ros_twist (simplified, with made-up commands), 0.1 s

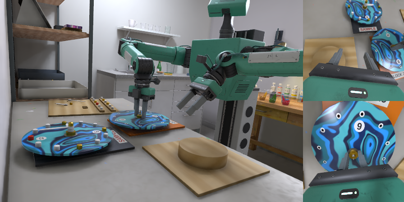R 541 16 53, 0 0 -100, -43 90 0, 28. L 508 270 140, 64 -17 -75, -26 -97 0, 70. Base. Camera 962 800 292, -51 -84 -19, -86 50 8

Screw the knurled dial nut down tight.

right_twist: {linear: {x: 0.000, y: 0.000, z: 0.000}, angular: {x: -0.01, y: 0.00, z: -2.09}}
right_gripper: {position: 0.019}
left_twist: {linear: {x: 0.000, y: 0.000, z: 0.000}, angular: {x: 0.00, y: 0.00, z: 0.00}}
left_gripper: {position: 0.070}
cmd_vel: {linear: {x: 0.000, y: 0.000}, angular: {z: 0.00}}
